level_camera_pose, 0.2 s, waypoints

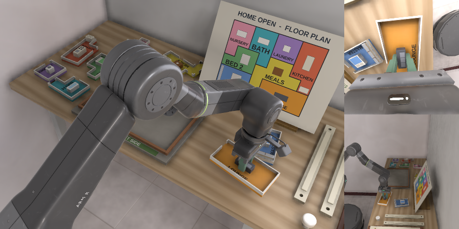R 222 769 550, 0 100 0, -68 -1 -73, 22. Base. Camera 842, 1 72 69, 100 -2 0
R556692387500600500432499427022 B500500500

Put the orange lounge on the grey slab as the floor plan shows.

R546689394499600500434499425016
